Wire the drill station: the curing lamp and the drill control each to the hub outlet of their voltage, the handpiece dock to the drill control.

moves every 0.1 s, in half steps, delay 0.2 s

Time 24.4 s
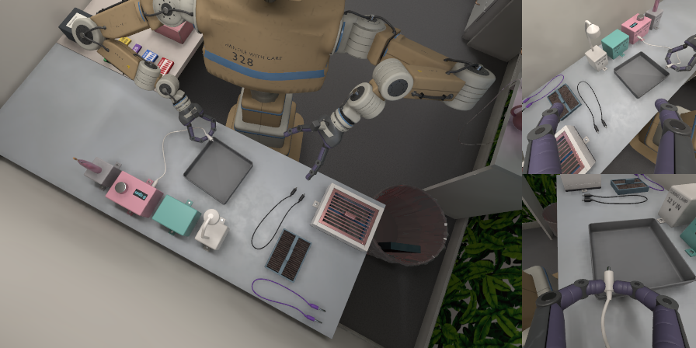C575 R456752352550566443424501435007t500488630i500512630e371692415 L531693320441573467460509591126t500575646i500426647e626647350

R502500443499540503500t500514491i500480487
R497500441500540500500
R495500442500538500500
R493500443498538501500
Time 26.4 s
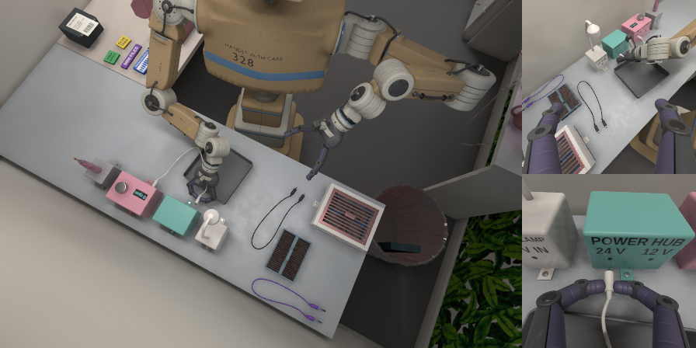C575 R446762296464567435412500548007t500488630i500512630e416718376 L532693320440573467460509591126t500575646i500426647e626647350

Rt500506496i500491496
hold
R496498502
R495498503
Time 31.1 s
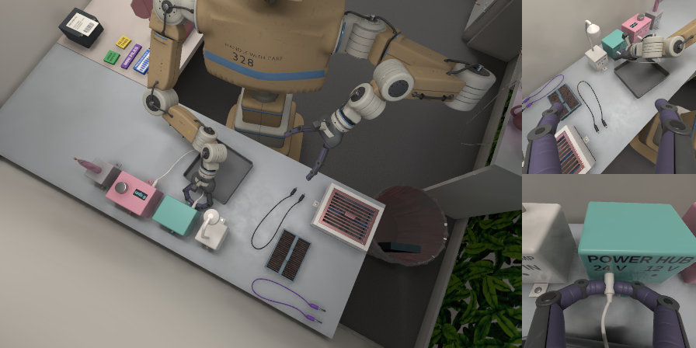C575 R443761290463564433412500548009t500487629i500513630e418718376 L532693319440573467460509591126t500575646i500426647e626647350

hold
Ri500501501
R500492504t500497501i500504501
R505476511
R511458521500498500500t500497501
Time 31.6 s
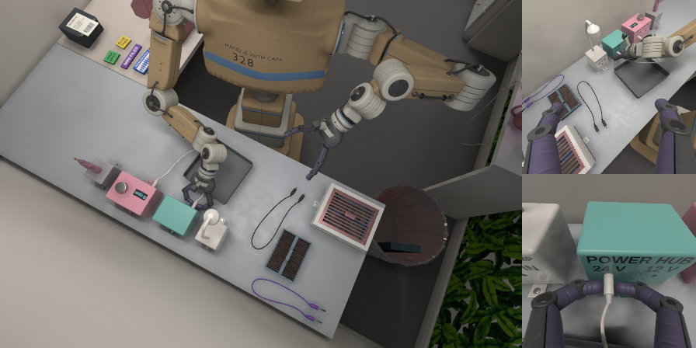C575 R443762290463564433412500548015t500484629i500516630e417718376 L532693320440573467460509591126t500575646i500426647e626647350

R516454537500488500500
R524458551500478500500
R527470561500472500500
R528480564500468500500
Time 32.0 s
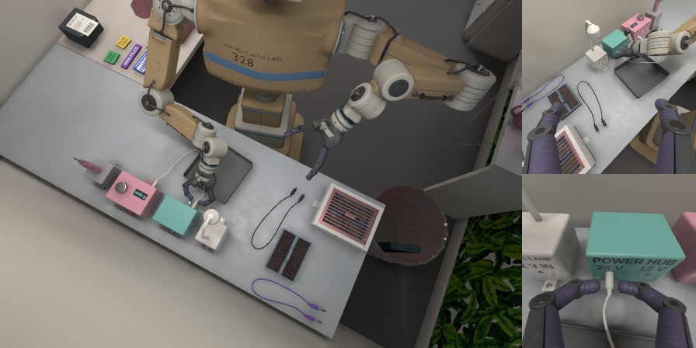C575 R446754296467564431410500543022t500481630i500519631e411714375 L532693320440573467460509591126t500575646i500426647e626647350

R531488565500468500500
R533492564500466500500
R533494564500466500500
R531494565500468500500
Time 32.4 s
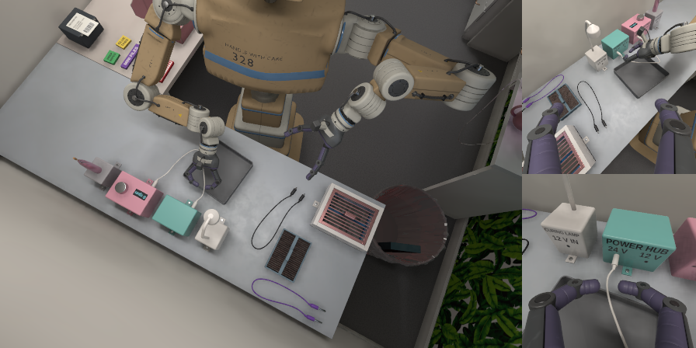C575 R453750309483564425402500521022t500481630i500519631e401709378 L532693320440573467460509591126t500575646i500426647e626647350

R525496553501476497500
R518498540501482497500
R510498524
hold
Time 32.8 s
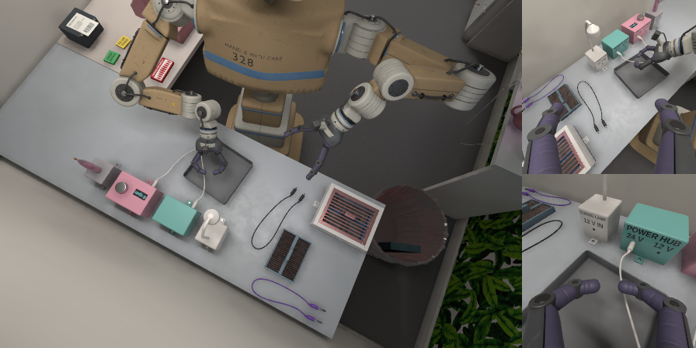C575 R459750320499564423400500501022t500481630i500519631e395702377 L532693320440573467460509591126t500575646i500426647e626647350

hold
hold
hold
hold
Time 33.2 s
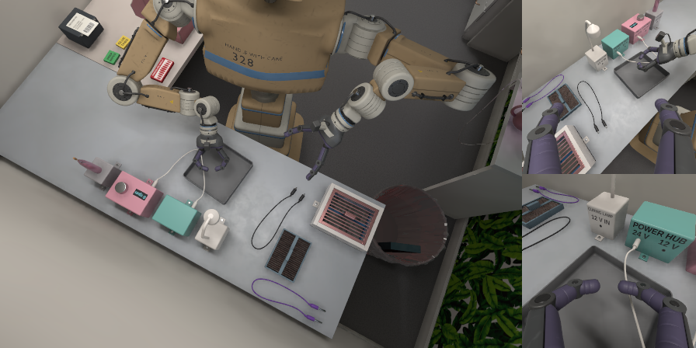C575 R460749321501564423400500498022t500481630i500519631e395701377 L532693320440573467460509591126t500575646i500426647e626647350

R501498506
R503498505
hold
hold
hold
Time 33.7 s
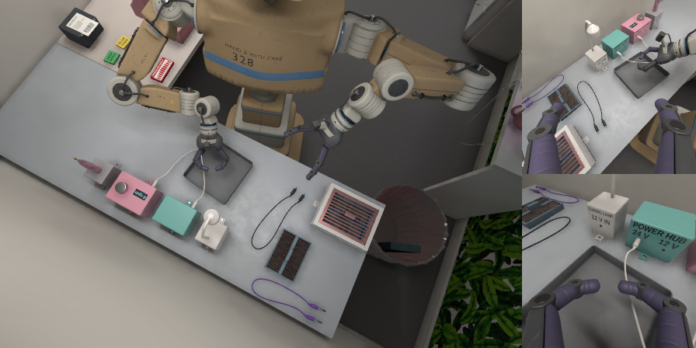C575 R460749321501564423400500499022t500481630i500519631e395701376 L532693320440573467460509591126t500575646i500426647e626647350

B500503502
B502513509
B504528518
B505541526
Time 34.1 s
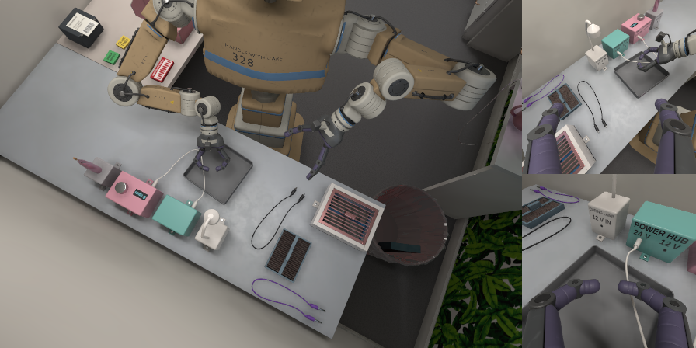C575 R462750320503564423400501497022t500481630i500519631e398701374 L534693320441573466459509591126t500575646i500426647e629647350

B506551533
B507557537
B507560539
B507558537
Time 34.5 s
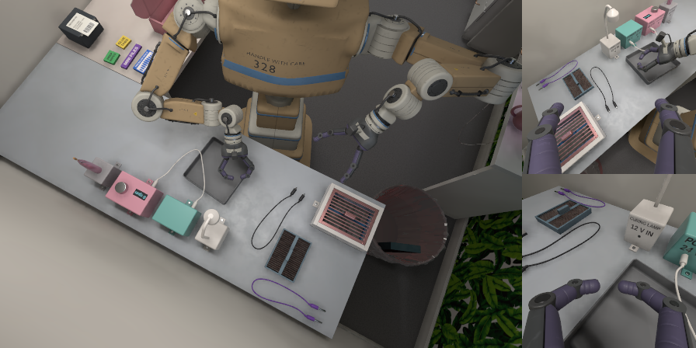C575 R492749311509564424401500488022t500481630i500519631e422701358 L564693316444573461451509587126t500575646i500426647e655647356

B506552534
B505542528
B503530519
B502515509
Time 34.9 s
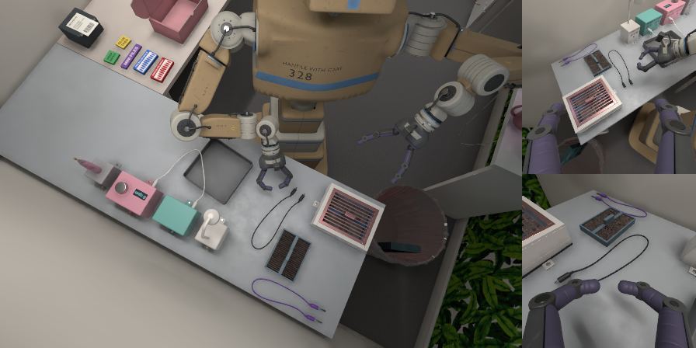C575 R525749304517564425402500478022t500481630i500519631e450701344 L596693317448573455442509581126t500575646i500426647e681647365

hold
hold
hold
hold
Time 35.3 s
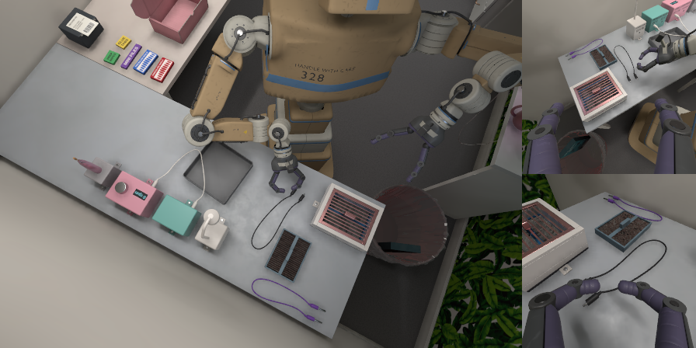C575 R529750303518564425403501477022t500481630i500519631e454701342 L599693317449573455441509580126t500575646i500426647e685647366

hold
hold
hold
R505500511500492500500
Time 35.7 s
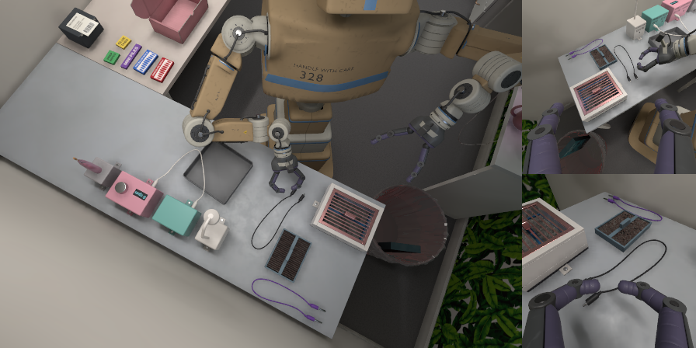C575 R530749303518564425403500477022t500481630i500519631e455701342 L600693317449573455441509580126t500575646i500426647e686647367

R515502517497484499500
R522504520496474497500e476534541
R526502520496466497500e459570582
R520506521495462498500e454552577
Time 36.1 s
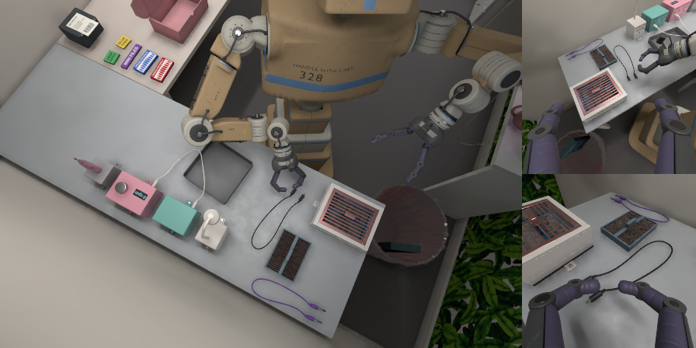C575 R534750305527563427406501466022t500481630i500519631e453704345 L600693317449573455441509580126t500575646i500426647e686647367

R519508519495460498500
R515510512497460499500
R507510505500462500500
R496506500502462499500
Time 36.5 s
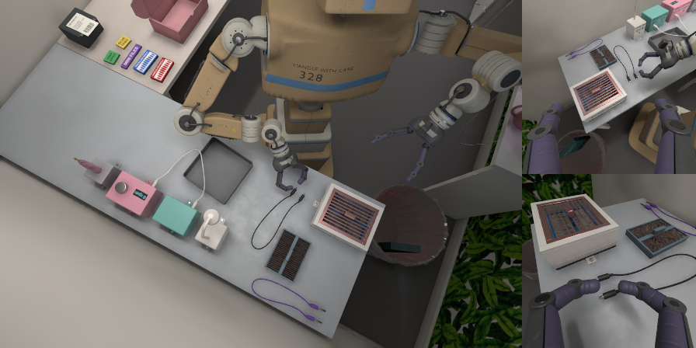C575 R539752308546561435419499441022t500480630i500519631e445708355 L600693317449573455441509580126t500575646i500426647e686647367

R492502497503460501500
R488500495503460501500
R488500495503462501500
R490500494501462502500e490462485
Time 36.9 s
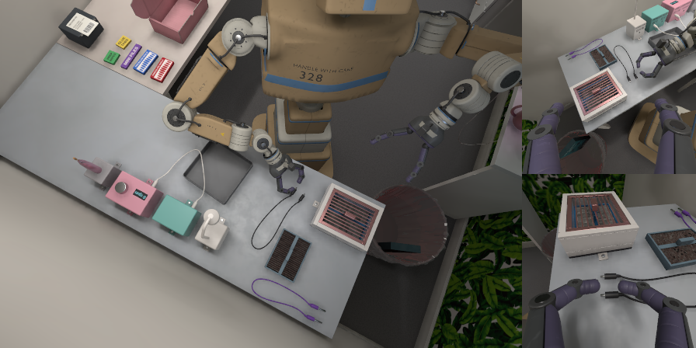C575 R538753308562562452439500421022t500480630i500519631e439700354 L600693317449573455441509580126t500575646i500426647e686647367

R491500496501462502500
R493498495501460502500
R493500495501460502500
R493500495501462502500
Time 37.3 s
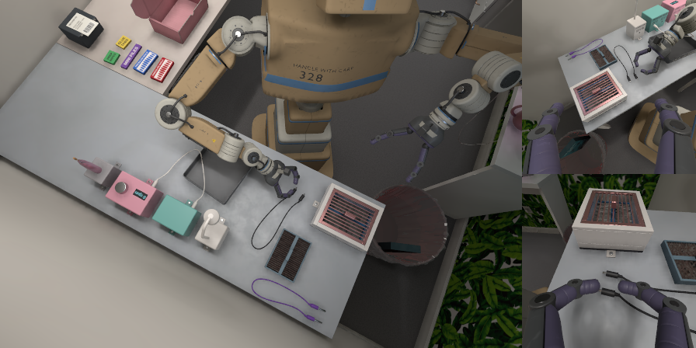C575 R536754307572563471463500407022t500480630i500519631e438693351 L600693317449573455441509580126t500575646i500426647e686647367

R493500495501462502500
R493502495501462502500
R494504496501462502500
R494504496499462503500
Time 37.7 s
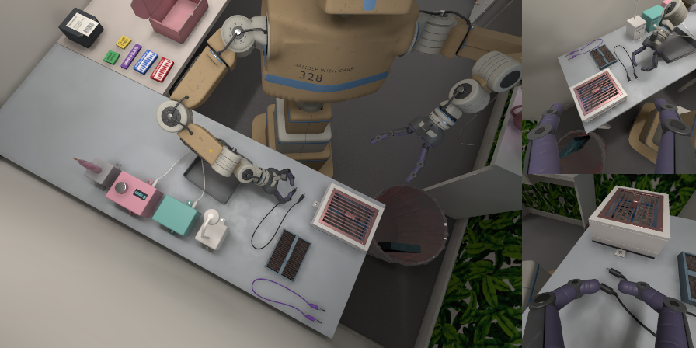C575 R535755306577564493491500400022t500480630i500519631e441690346 L600693317449573455441509580126t500575646i500426647e686647367

R494504496499460503500
R496506497502462504500
R496506497502462504500
R497506499499462503500
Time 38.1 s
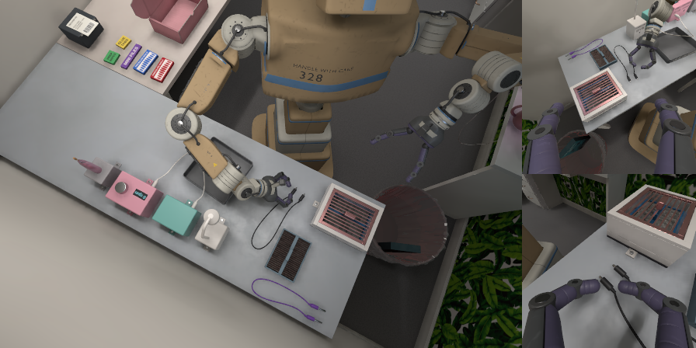C575 R533756305575565515520500402022t500480630i500519631e451687338 L600693317449573455441509580126t500575646i500426647e686647367

R497506499499462503500
R497508499499462503500
R497508499499464503500
R498508501498472501500
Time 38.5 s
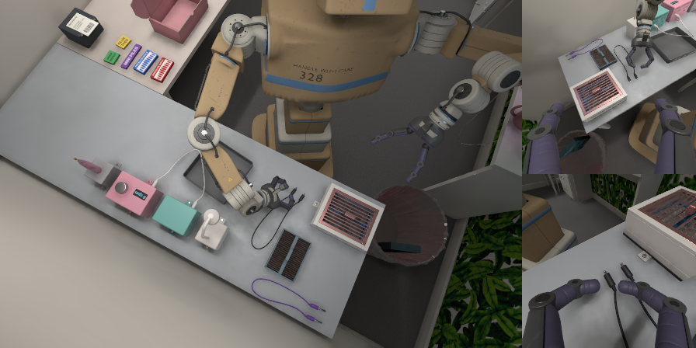C575 R533758305567566535547501412022t500480630i500519631e469682329 L600693317449573455441509580126t500575646i500426647e686647367

R499508503498482501500
R497504504498492501500
R497500504
hold
